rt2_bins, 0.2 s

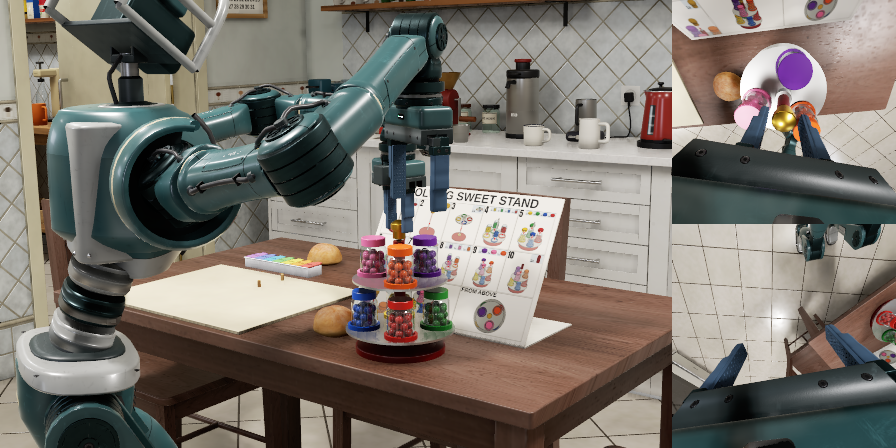R 339 -362 371, -1 0 -100, 0 100 0, 110. L 523 89 241, 1 0 -100, 16 -99 0, 42. Base. Camera -233 -1522 575, 36 92 -18, 93 -37 -2

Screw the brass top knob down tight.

0 128 128 128 128 128 128 0 128 128 128 127 129 213 159 128 128 128
